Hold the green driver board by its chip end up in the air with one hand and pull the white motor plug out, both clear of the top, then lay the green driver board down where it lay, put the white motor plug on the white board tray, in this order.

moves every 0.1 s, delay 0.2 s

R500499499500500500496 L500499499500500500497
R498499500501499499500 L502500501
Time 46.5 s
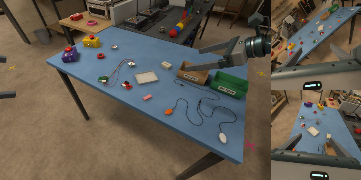C547 R560575364440560554562492578128e637602290 L400565327561552560549535420128e341597238

R496499501502498499492 L504503504499501501495
R490498503505495497500 L508507509498502503500
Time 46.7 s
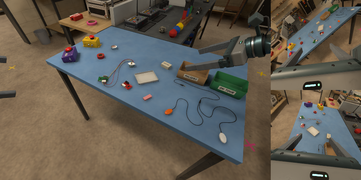C547 R560575364440560554562492578124e637602291 L400565327561552560549534420125e341597238

R484497505508493495493 L512512516497503504495
R477496507511490493500 L516517522495503506500
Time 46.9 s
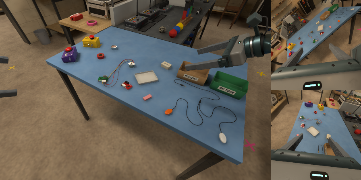C547 R559575365440559554561490579116e637602291 L401565328561553559548534419120e341596239

R472496509513488491493 L519521527494504507494
R469495510514486491500 L521522530494505507500
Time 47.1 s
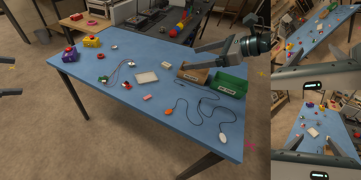C547 R556575366440559554556484581109e635602293 L403568331560556557546534418115e340594240

R468495511515486490492 L522523532494505507495e506491545
R467495510515486490500 L523522533494505508500e513499554
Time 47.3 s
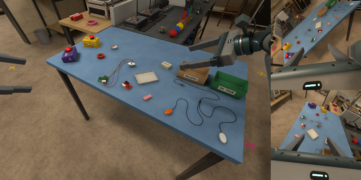C547 R551574368439558554549474583102e633601296 L406572336559561553542532415109e339589244

R468496510515486490493 L524521533493505508495e519503560
R468495510515485491500 L524521534493505508500
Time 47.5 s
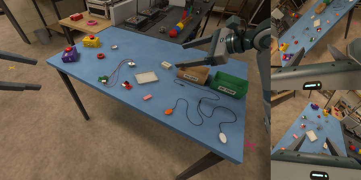C547 R545574370438557554540464584094e630601300 L410576342558566548538531413104e339587251

R468495510515485491493 L523521533494505508495
R467495510515486490500 L523520533494505508500
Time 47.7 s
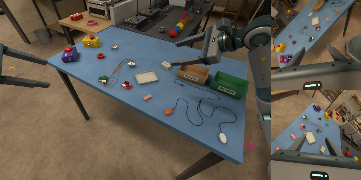C547 R539573372437556553530454584087e627601304 L414580348556570543533528410099e342587261

R467496509515486490492 L522520533494505508495
R467496509515486490500 L522520533493505508500
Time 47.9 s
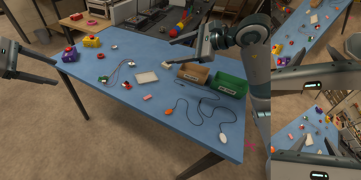C547 R532572374435555552517443581080e622600310 L419585355554576537528526407094e349588275

R468496509515486490493 L522521533493505509495
R468496509515486490500e475497520 L522521533493505509500
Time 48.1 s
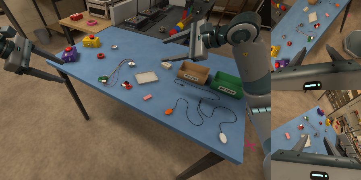C547 R528572376435555552509437577072e620599312 L422588360552579533525524406089e351588279

R468495509515486491493 L522521533494505509494
R468496509514485491500 L521522532494505508500e531491539
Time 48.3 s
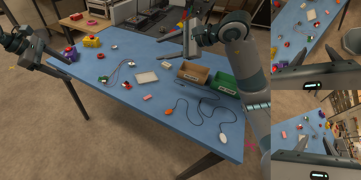C547 R522571378434555551498430572065e617599315 L426591366549583528520520404084e356588288

R468496509515485490492 L520523532494505508495e529487536
R468496509515486490500 L519524531494505508500e529484535
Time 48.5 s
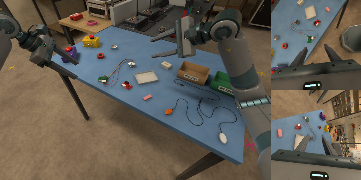C547 R516571379432554550488425565058e612598319 L430596372545586523516517403078e362587295

R468496508515486490493 L519525531494505509495
R468496509515486490500 L519527529494505509500
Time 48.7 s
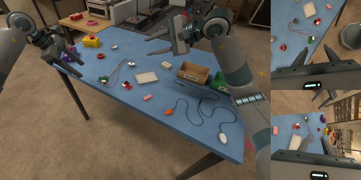C547 R511571381431554548477421556050e609597322 L433600377542589517512513402073e367585301

R468497509515486490497 L518529528494505509500
R470496508514487491500 L516530525494505508500
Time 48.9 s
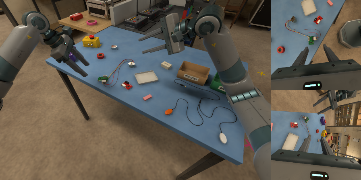C547 R504570383430554547465417544043e603594326 L437606384536593511507509401068e376581310

R473496507513488492500 L513528521495504507500
R478497505510490494500 L510523515496503506500
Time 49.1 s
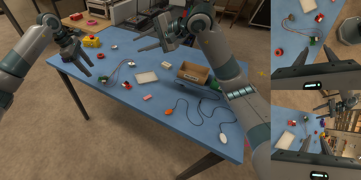C547 R499570385430554546459416536040e601593327 L440610388533594507504506400068e379580313

R484498503507493495500 L507516510497502504497
R491498501504496497500 L504509506499502503497
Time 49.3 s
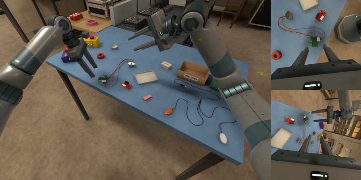C547 R495569386429555545452416527040e598591330 L442615391529596503502502400068e385579317

L502504502
hold
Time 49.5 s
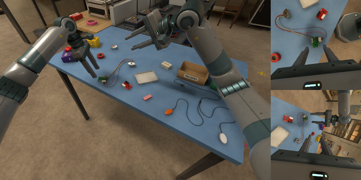C547 R492569387429555544449417522040e596590331 L443618393527596500500500400065e389579319

L500499499500500500500
hold
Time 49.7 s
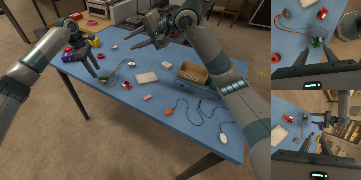C547 R491569387429555544448417520040e595590332 L443618394526597500499500400065e391579320

L500499499
R500499499
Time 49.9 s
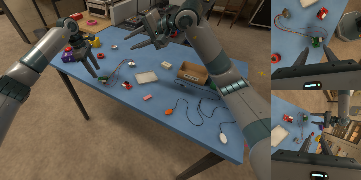C547 R491569387429555544448417520040e595590332 L443618394526597500499500400065e391579320

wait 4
R500498498
L500498498
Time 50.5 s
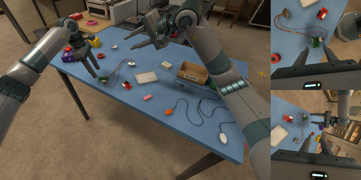C547 R491569387429555544448417520040e595590332 L443618394526597500500500400065e391579320

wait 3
L501502499500500500497
L502506499
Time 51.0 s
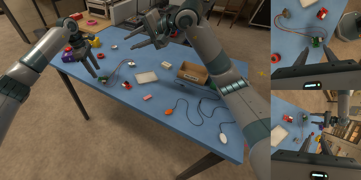C547 R491569387429555544448417520040e595590332 L443618394526597500500500400065e391579320

L503512498500500500496
L504516498500500500493
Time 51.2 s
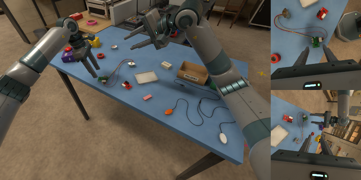C547 R491569387429555544448417520040e595590332 L443619394526597500500500400062e391579320

L504519498
L504520499
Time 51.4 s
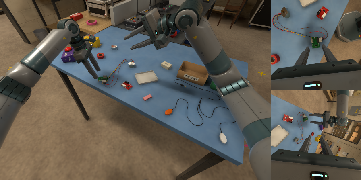C547 R491569387429555544448417520040e595590332 L444621394526597500500500400055e391580320

L502517499
L501513499
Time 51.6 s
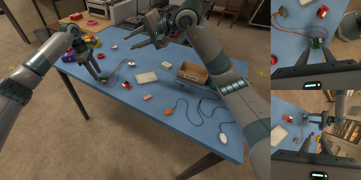C547 R491569387429555544448417520040e595590332 L445625394526597500499500400055e391581320

L500508499
L500505499
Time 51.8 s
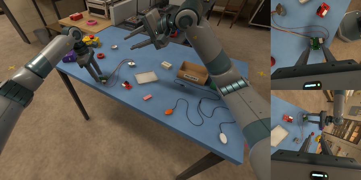C547 R491569387429555544448417520040e595590332 L445628394526597500499500400055e391583319

hold
hold
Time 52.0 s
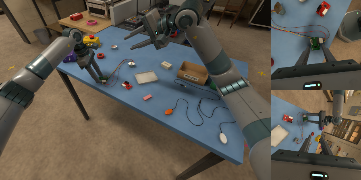C547 R491569387429555544448417520040e595590332 L445629394526597500499500400055e391584319

hold
L501499499501500500460
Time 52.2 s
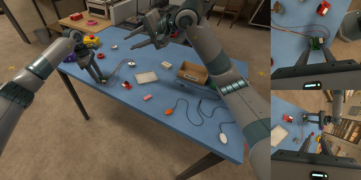C547 R491569387429555544448417520040e595590332 L445630394526597500500500400055e391584319

L500499499501500500460
L500499498500500500460
L500499498500500500490
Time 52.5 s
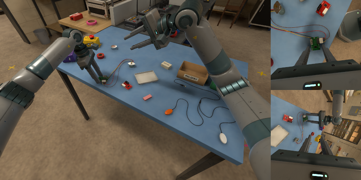C547 R491569387429555544448417520040e595590332 L445630394526597500499500400045e391584319

L500499499500500500490
L500499499500500500490
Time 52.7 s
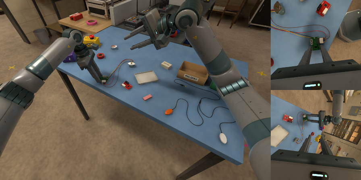C547 R491569387429555544448417520040e595590332 L445630394526597500500500400039e391584319

hold
hold
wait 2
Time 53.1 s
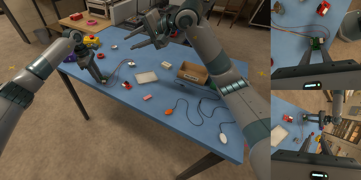C547 R491569387429555544448417520040e595590332 L445630394526597500500500400039e391584319

R499499499 L500495499
R498500500 L501491499500499500500
R495502501501500500500 L502484499499497499500
R493504503501500500497 L503479499498495497500
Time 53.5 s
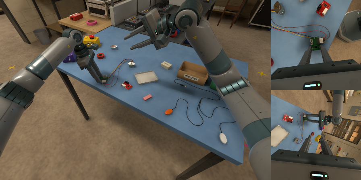C547 R491569387429555544448417520040e595590332 L445629394526597500500500400039e391584319

R491506504 L505474500495492495500
R490507505500500500497 L507471501493488493500e510491508
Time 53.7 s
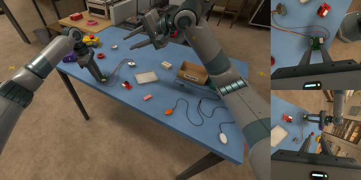C547 R490570388429555544448417520039e594590332 L446626394527596500502499400039e391583319

R489508505 L510470502492485491500
R489508506 L511471503491483490500
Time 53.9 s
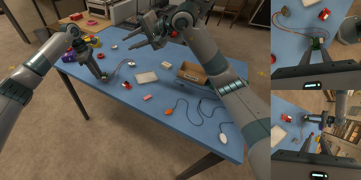C547 R489570389429555544448417520036e594590332 L446622394530595498507496400039e391582320

R489507505 L512471504490482489500
R489507506 L513471504490481489500
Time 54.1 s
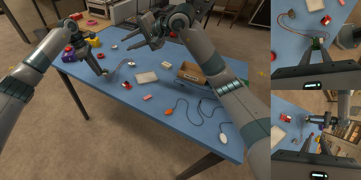C547 R487572390429555544448417520036e592591332 L448617394535594497516490402039e393580321

R489508506 L514472505490481489500
R488508506501500500497 L515472505490481489500
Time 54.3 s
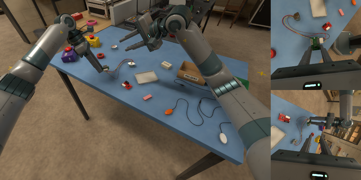C547 R484574391429555544448417520036e590592333 L450611396543590495528481406039e395578322

R488508505 L515472506490481489500
R489507505 L515472506490482489500
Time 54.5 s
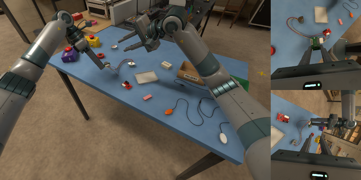C547 R483575392429555544448417520036e589592333 L452608396548588495535475410039e395577323

R489507506500500501500 L515473506491482489500
R489507506 L514474506491483490500
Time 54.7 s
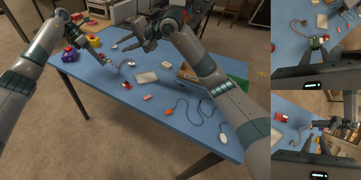C547 R481577393429555544448417519033e587593333 L455603398554584495544467416039e396576323

R490507505 L512478505493485492500
R491506504 L509482504494488493500
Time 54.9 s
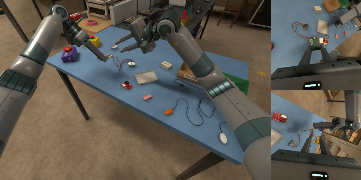C547 R478578395429554544449416520033e585594333 L458597399561579497551458425039e397576324

R494504503 L506488502496492495500
R496502502 L504493500
